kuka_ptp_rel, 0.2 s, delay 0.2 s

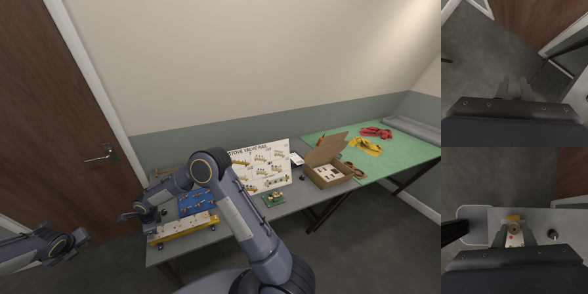R joints -33 64 11 85 -24 39 -37, 416 169 100, -1 22 -98, 100 9 1, 32. L joints 37 24 11 116 -73 22 64, 436 422 131, 33 20 -92, 50 -86 0, 24. Torso joints 573. Base. Head -20 39. Camera 54 -27 799, 73 -27 -62, -34 -94 0

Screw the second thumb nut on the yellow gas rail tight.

R: PTP_REL {A1 0.66, A2 1.39, A3 3.19, A4 -1.36, A5 -5.77, A6 3.90, A7 -17.23}
L: PTP_REL {A1 -0.06, A2 0.01, A3 0.00, A4 0.00, A5 -0.02, A6 0.05, A7 0.06}
